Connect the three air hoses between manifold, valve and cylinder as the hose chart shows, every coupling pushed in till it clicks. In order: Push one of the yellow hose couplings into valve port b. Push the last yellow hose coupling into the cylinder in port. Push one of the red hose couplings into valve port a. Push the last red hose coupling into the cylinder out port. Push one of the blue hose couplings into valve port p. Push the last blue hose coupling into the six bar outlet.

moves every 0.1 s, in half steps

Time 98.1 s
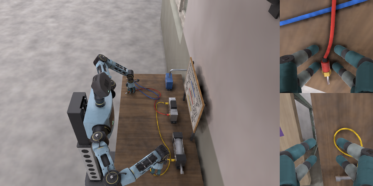C546 R527827394487599501510500600036t518474631i519526631m481526631r481473631e468778355 L483870612503600502543500410026t519521631i519479631m481480631r481519631e420771600

hold
Lm500498501r500503501
Lt500496500i500505500m500503501r500498501
hold
Lt500496501i500506500m500504501r500497501
Lt500496500i500506500m500505500r500496500
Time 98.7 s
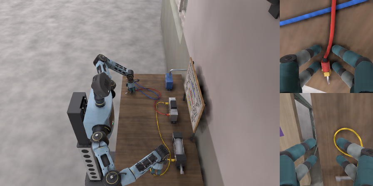C546 R527827394487599501510500600036t518474631i519526631m481526631r481473631e469778355 L483870612503600502543500410018t519517631i519483631m481480631r481519631e420771600

Lt500495500i500505500m500506500r500495500
Lt500494500i500506500r500494500
Lt500495500i500506500m500506500r500495500
Lt500495500i500506500m500507500r500495500
Lt500494500i500506500m500507499r500495500
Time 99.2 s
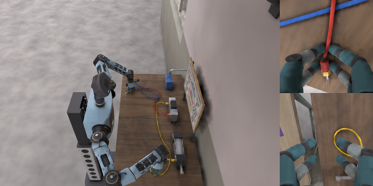C546 R527827394487599501510500600036t518474631i519526631m481526631r481473631e469778355 L483870612503600502543501410005t519511632i519490632m481482632r481513631e420771600

Lt500494499i500506499m500503499r500497500
Lt500497499i500505499r500500499
Lt500490495i500513494m500514495r500489495
Lt500484492i500522488m500523490r500480490
Lt500479489i500529483m500530486r500473486
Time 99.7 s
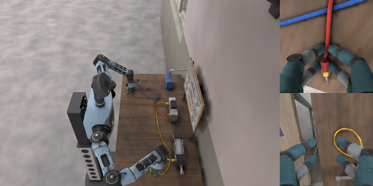C546 R527827394487599501510500600036t518474631i519526631m481526631r481473631e469778355 L483870612503600502543501410003t519510632i519491632m481484631r481511631e420771600

Lr500474486
hold
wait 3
L498480500
L500452500
L500414498500494500500
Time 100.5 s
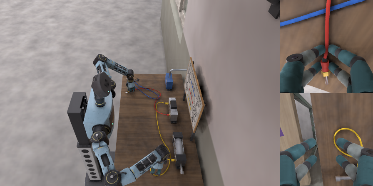C546 R528827394487599501510501600036t518474631i519526631m481526631r481473631e469778355 L483868612503600502543500410002t519510632i519492632m481485631r481511631e419770600

L502390486500486500500e460482478
L516394452498470500500
L532412416498456500500
L547446384498444502500
L555472364498434502500
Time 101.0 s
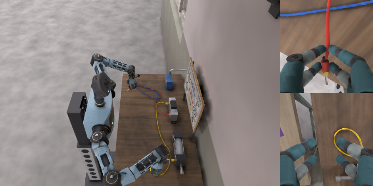C546 R527827394487599501510500600036t518474631i519526631m481526631r481473631e469778355 L486851604503600502558500418002t519510632i519491632m481485631r481511631e415767597

L559490354498428502500e574532534
L559496350498422500500
L559498350498418500500
L559498348498414500500
L559500348498410500500
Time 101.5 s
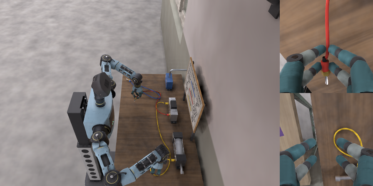C546 R527827394487599501510501600036t518474631i519526631m481526631r481473631e468778355 L498849575501600503590500457002t519510632i519491632m481485631r481511631e433775604

L561500348498408500500
L561500350498406498500
L559498350498406498500
L559498350498406498500e662570443
L559498348498406498500e658562425
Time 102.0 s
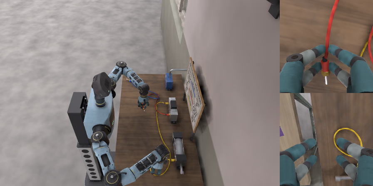C546 R527827394487599501510501600036t518474631i519526631m481526631r481473631e468778355 L512849542499600502597500525002t519510632i519491632m481485631r481511631e465791601

L559500348498406498500
L559498348498408498500
L559498348498410498500
L557498348498412498500
L557500348498416498500
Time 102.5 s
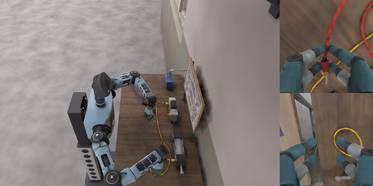C546 R527827394487599501510501600036t518474631i519526631m481526631r481473631e468778355 L525849512499600501563500577002t519510632i519491632m481485631r481511631e493801580

L557500348498418498500t500480490
L559500348498424496500
L561504354498428496500
L563520372498438496500
L563536396498448496500
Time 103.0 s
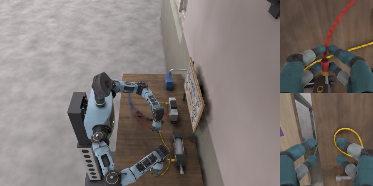C546 R527827394487599501510501600036t518474631i519526631m481526631r481473631e468778355 L536850485499600500521500598002t519510632i519491632m481485631r481511631e506804551

L558550434498464496500
L548554466498478496500
L532542490
L518524500
hold
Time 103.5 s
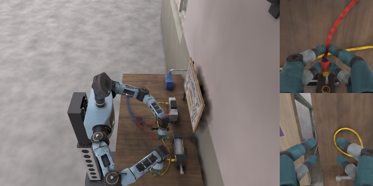C546 R527827394487599501510500600036t518474631i519526631m481526631r481473631e468778355 L546858473499600500501500600002t519510632i519491632m481485631r481511631e507805539

hold
hold
hold
hold
hold
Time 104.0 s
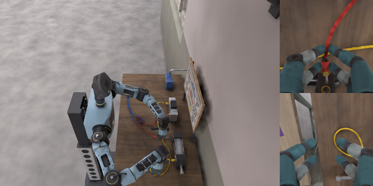C546 R527827394487599501510500600036t518474631i519526631m481526631r481473631e468778355 L547859473500600500500500600002t519510632i519491632m481485631r481511631e507805539

L498500504
hold
hold
hold
L496498502
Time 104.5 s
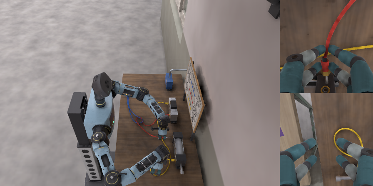C546 R527827394487599501510500600036t518474631i519526631m481526631r481473631e468778355 L547859473500600500500500600002t519510632i519491632m481485631r481511631e507806539

hold
hold
hold
hold
hold
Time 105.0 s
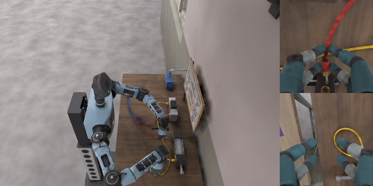C546 R527827394487599501510500600036t518474631i519526631m481526631r481473631e468778355 L547859473500600500500500600002t519510632i519491632m481485631r481511631e507806540

hold
hold
hold
hold
hold
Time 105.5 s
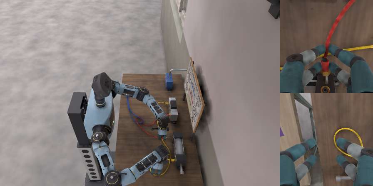C546 R527827394487599501510500600036t518474631i519526631m481526631r481473631e468778355 L547859473500600500500500600002t519510632i519491632m481485631r481511631e507806540

L512496504500510506500
L524492506500520512500
L528492506500518512500
L526494504
L524496504
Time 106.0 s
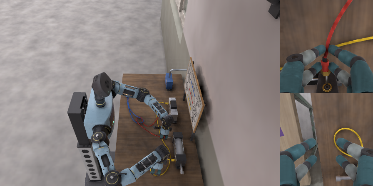C546 R527827394487599501510500600036t518474631i519526631m481526631r481473631e468778355 L551858474494600500509500600002t519510632i519491632m481485631r481511631e508803536

L522498502
L524498502
L526498502
L526498502
L526498502
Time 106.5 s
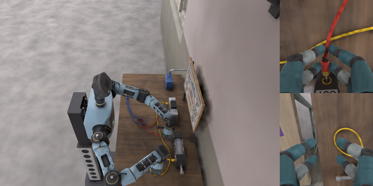C546 R527827394487599501510500600036t518474631i519526631m481526631r481473631e468778355 L556858474494600500509501600002t519510632i519491632m481485631r481511631e508802532

L528498502
L528500502
L528500502500500498500
L526500502
hold
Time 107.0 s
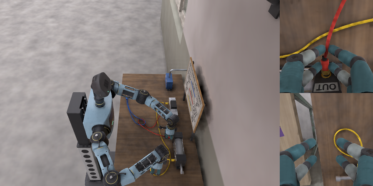C546 R527827394488599501510500600036t518474631i519526631m481526631r481473631e468778355 L560858474493600500510501600002t519510632i519491632m481485631r481511631e508800526

L514500504
hold
hold
hold
hold
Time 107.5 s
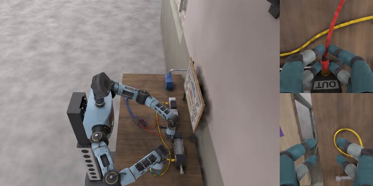C546 R527827394488599501510500600036t518474631i519526631m481526631r481473631e468778355 L561858474494600500510500600002t519510632i519491632m481485631r481511631e508799526

hold
L500500502
L494500502
L492500502
hold
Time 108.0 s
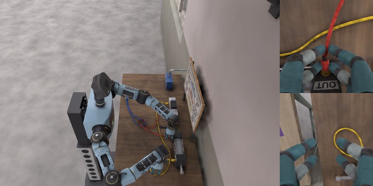C546 R527827394487599501510500600036t518474631i519526631m481526631r481473631e469778355 L561858474494600500510500600002t519510632i519491632m481485631r481511631e509800527

hold
hold
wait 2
L496498502t500483491i500524486m500524489r500477488
L498498502t500496496i500509494m500510495r500492495
Lt500511499i500490499m500495500r500509500
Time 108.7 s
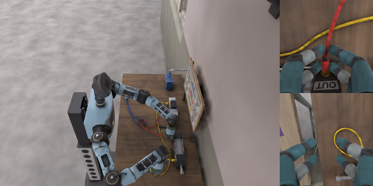C546 R527827394487599501510500600036t518474631i519526631m481526631r481473631e468778355 L560858474494600500510500600004t519511631i519491631m481485631r481512631e509800528

L496492502t500516499i500483499m500489500r500515500
L488470504t500516500i500480500m500488500r500516500
L478446512t500509500i500488500m500491500r500511500
L466426538500496500500t500502500i500495500m500497500r500504500
L456420570500490500500
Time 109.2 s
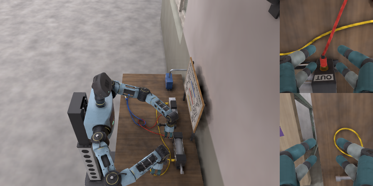C546 R527827394487599501510500600036t518474631i519526631m481526631r481473631e468778355 L558852475495600500509500600037t519527631i519474631m481473631r481527631e509798533

L453428606500482500500
L451442634500476502500
L453458652500470502500
L455468660500466502500
L457474664502462502500
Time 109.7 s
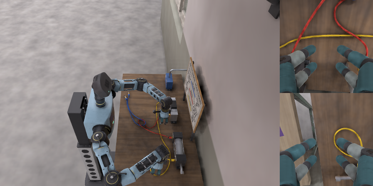C546 R527827394487599501510500600036t518474631i519526631m481526631r481473631e468778355 L549840500496600498493501600036t519526631i519474631m481474631r481526631e505798560

L455476664502460502500
L451478664502458502500
L447480662502458500500
L435484658502456500500
L423490652502456500500
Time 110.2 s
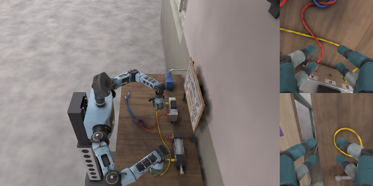C546 R527827394487599501510500600036t518474631i519526631m481526631r481473631e468778355 L539836535498600497462501593036t519526631i519474631m481474631r481526631e488797586

L405498642502454502500
L393504633502454502500
L381508623504454502500
L375512615504454502500
L371514611502456502500
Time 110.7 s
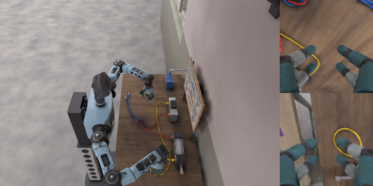C546 R527827394487599501510500600036t518474631i519526631m481526631r481473631e468778355 L517837560499600498436501576036t519526631i519474631m481474631r481526631e458786603

L369516609502456502500e320398509
L367516609502458502500e328400483
L367516607502458500500e332408461
L369520607502460500500
L373526603500464500500
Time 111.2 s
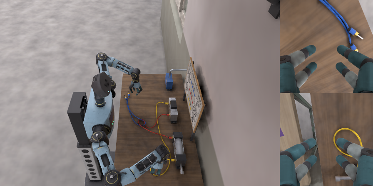C546 R527827394487599501510500600036t518474631i519526631m481526631r481473631e468778355 L492841582500600499417500555036t519526631i519474631m481474631r481526631e423767600

L386540593500468502500
L404556577502472502500
L434566552502478502500
L462568530502484500500e498502498
L482548512
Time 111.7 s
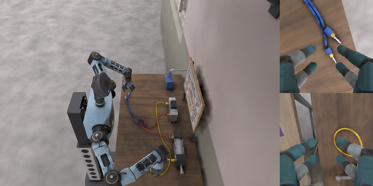C546 R527827394487599501510500600036t518474631i519526631m481526631r481473631e469778355 L477853594500600499409500541036t519526631i519474631m481474631r481526631e411760593

L492526504502496500500
hold
hold
hold
L498500500
hold
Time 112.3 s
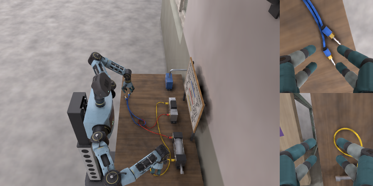C546 R527827394487599501510500600036t518474631i519526631m481526631r481473631e469778355 L477855595500600500408500540036t519526631i519474631m481474631r481526631e411761593

hold
L498500498
hold
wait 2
R486502526500490500500 L516484482
R476506552500482498500 L530468466
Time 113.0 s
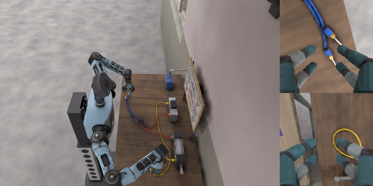C546 R527827395487599501509500600036t518474631i519526631m481526631r481473631e469778355 L477855594499600500408500540036t519526631i519474631m481474631r481526631e412761594

R474506560500478498500 L536462462
R476506554500480498500 L532468466
R480504544500482498500 L526474472
R480504540502482500500 L522476474
R482504538502482500500 L520476476
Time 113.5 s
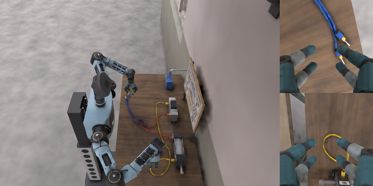C546 R523828406489599498494501600035t518474631i519526631m481526631r481473631e471778356 L484848587499600500408499540036t519526631i519474631m481474631r481526631e415762596

R482504538502484500500 L522476476e526480506
R482504538500484498500 L520476478e550424490
R476506552500476498500 L528470470e586366466
R462510588502454498500 L546454450e616340439
R449514622504434496500 L562442434e620356429
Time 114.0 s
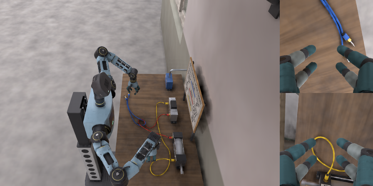C546 R518830418490599496474501597035t518474631i519526631m481526631r481473631e476777359 L490841581499600501408499539036t519526631i519474631m481474631r481526631e426746592

R439516646504418496500 L564444430e602394434
R433518658506408494500 L552456442e570432448
R431518662506404494500e600490596 L530472464e538464468
R429518664508402496500e601494614
R427518664508402496500e597498634
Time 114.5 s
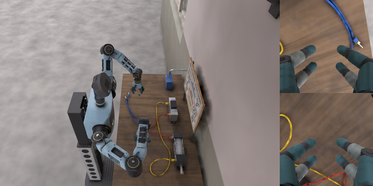C546 R507833446496600495427501568035t518474631i519526631m481526631r481473631e494776374 L498835572499600501408499540036t519526631i519474631m481474631r481526631e440731583

R429518664508404498500e587500646
R431518664508408498500 L500498498
R433518660508414500500
R435518650508424500500
R441516636508436500500
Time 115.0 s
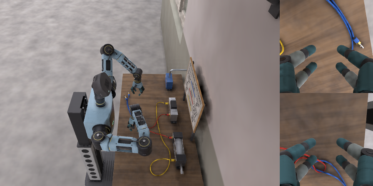C546 R493837481500600497400500508035t518474631i519526631m481526631r481473631e509777406 L499834572499600500408499540036t519526631i519474631m481474631r481526631e440732582

R449512612508452500500
R462508584506466500500
R476504550506480500500
hold
hold
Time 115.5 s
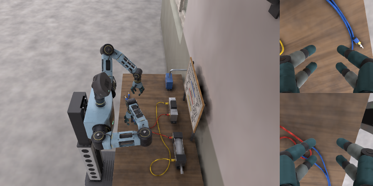C546 R487839495500600500401500489035t518474631i519526631m481526631r481473631e510779422 L498834572499600500408500540036t519526631i519474631m481474631r481526631e440732582

hold
hold
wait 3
R498500496
hold
L496498498
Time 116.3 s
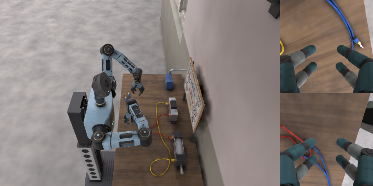C546 R487839495500600500401500489035t518474631i519526631m481526631r481473631e510779422 L498834572499600500408500540036t519526631i519474631m481474631r481526631e439732582

hold
hold
L498498498
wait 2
B500503500
B499509500
